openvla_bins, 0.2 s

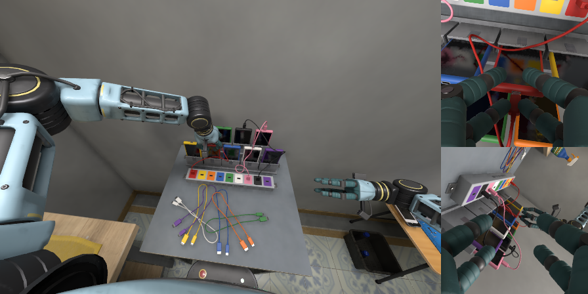R 351 137 510, -95 -2 30, -29 -11 -95, 42, tips 19 -29 131, 19 29 132, -19 29 131, -19 -29 131. L -38 -9 601, 10 38 92, -99 4 9, 14, tips 19 15 131, 19 -15 131, -19 -11 130, -19 11 130. Base. Camera 620, 0 -67 -74

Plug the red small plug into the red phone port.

128 128 128 128 128 128 97 128 128 128 128 128 128 128 128 128 128 128 128 127 128 129 127 136 136 33 128 128 128 128 128 128 128 128 128 128 128 128 128 128 128
